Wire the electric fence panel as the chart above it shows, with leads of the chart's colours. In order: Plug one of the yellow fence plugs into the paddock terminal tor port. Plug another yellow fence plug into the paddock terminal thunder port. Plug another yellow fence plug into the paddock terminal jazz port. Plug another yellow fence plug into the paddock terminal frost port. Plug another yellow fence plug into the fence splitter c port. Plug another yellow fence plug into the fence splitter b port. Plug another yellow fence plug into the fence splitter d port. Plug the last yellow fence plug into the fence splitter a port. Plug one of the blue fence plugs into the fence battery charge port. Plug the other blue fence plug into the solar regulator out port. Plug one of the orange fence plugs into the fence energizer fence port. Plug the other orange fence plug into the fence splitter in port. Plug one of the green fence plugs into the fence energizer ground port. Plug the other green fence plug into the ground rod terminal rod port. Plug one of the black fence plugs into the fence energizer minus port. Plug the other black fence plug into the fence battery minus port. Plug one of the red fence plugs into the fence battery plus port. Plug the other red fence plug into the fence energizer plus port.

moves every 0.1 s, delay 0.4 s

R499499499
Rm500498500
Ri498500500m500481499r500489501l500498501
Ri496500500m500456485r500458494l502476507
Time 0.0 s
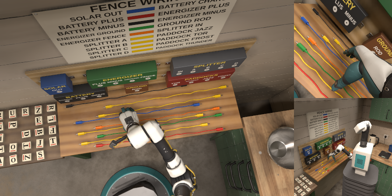C575 R478809297500600500456500590096t515488623i521606624m504606625r487607622l472604602e543801233

Ri495500500m502444462r502436467l506446496
Rm502458456r503448447l507438468
Ri498500500m502481468r502475456l504461454
Rl502488462
Rm500498493
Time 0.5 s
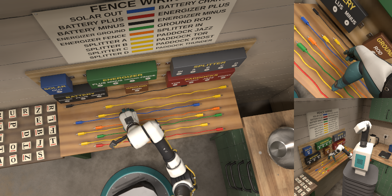C575 R478809297499600500456500590081t515488623i518606624m504562610r488564615l474578609e543801233

Rt500501500i499499500m500500495r500501495l501500494
R499497500t500511501i499489501l500500498
R499495500t500514501
Rt500515501i500485501
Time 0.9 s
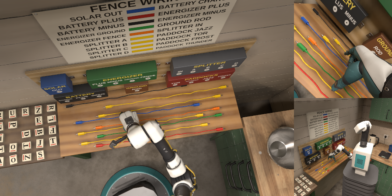C575 R479809297499600500456500590071t515488623i516605624m506543577r490539571l479539561e543801233

R499497499t500513500i500487500
Rt499513500i500487500
Rt500513500i500488500
Rt500512500i500488500
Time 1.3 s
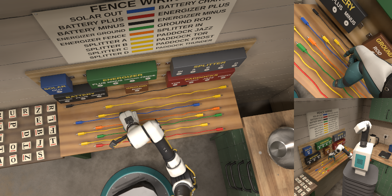C575 R479808297500600500456500590049t515503624i515591625m506544574r490540567l478539560e543801233

Rt500510500i500488500
Rt500509500i500488500
R498498499t500509500i500495500
Rt500504500i500495500
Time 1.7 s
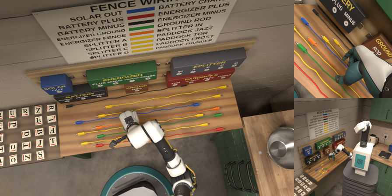C575 R479808297499600500456500590029t515516624i515577625m506544574r490540567l478539560e543801234

Rt500503500i500497500
Rt501504499i501494499r500500499
Rt502518495i503482494m500500498r500500497l501500498
Rt501507498i501493498m500500499r500500499l501500499
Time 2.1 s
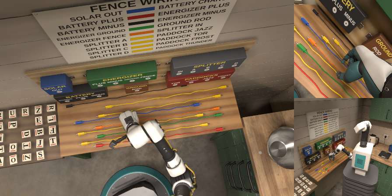C575 R478808297499600500456500590014t515526624i515567625m506544574r490540567l478539560e542801233

Rt499498501i499503501m500500501l501500500 B494496498
Ri498511504r500500501l500500501 B484491495
Rm500500501r500500501 B474485493
B468481491
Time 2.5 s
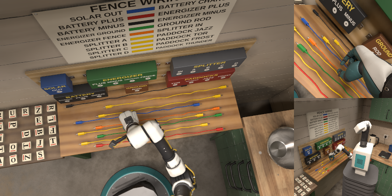C575 R478808297499600500456500590000t516538622i517553622m506544573r490540565l479539558e542801233

B464479489
B465479489
B468481491
B476486493
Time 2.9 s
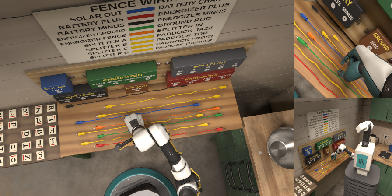C575 R489808291500600500458500591009t515530624i515564626m506544575r490540566l479539559e554801226

B485492495
hold
hold
hold
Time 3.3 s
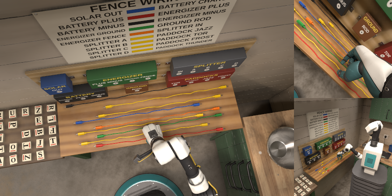C575 R507808281499600500460500592009t515530624i515564626m506544575r490540566l479539559e566801215

hold
hold
hold
hold
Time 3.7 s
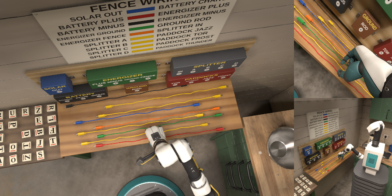C575 R507808281500600499461500592009t515530624i515564626m506544575r490540566l479539559e567801214

hold
hold
hold
hold
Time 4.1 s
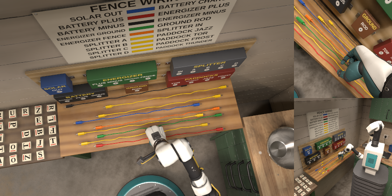C575 R508808281499600500461500592009t515530624i515564626m506544575r490540566l479539559e568801214

hold
R497498499500500501500
R494498498500500504500
R491498497500499506500
R488498496500499508500
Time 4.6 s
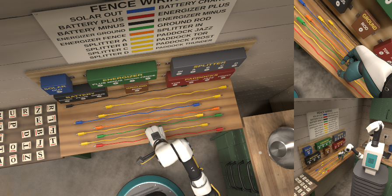C575 R507808281499600500461500592009t515530624i515564626m506544575r490540566l479539559e568801214

R485496495500500511500
R482494494499500514500
R480492493499500516500
R479490492498500518500
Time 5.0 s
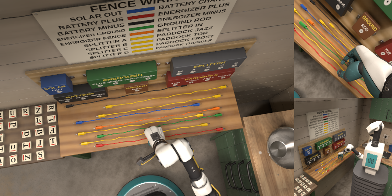C575 R504807280492600499460497592009t515530624i515564626m506544575r490540566l479539559e569801213

R477488491496500521500
R477484490495501524500
R478480490494502527500
R480476490492503529500
